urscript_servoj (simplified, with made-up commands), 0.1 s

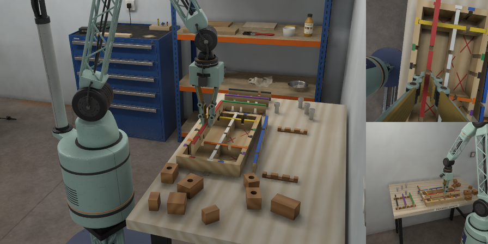R joints 49 12 138 0 30 -74, 332 -341 951, 0 0 -100, 43 -90 0, 11. Torso joints 21. Base. Camera -787 -1360 1682, 62 65 -44, 71 -71 -4
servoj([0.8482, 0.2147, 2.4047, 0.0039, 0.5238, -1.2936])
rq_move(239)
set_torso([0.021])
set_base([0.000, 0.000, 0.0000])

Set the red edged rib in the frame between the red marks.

servoj([0.8476, 0.2183, 2.4065, 0.0032, 0.5191, -1.2922])
rq_move(255)
set_base([0.000, 0.000, -0.0003])
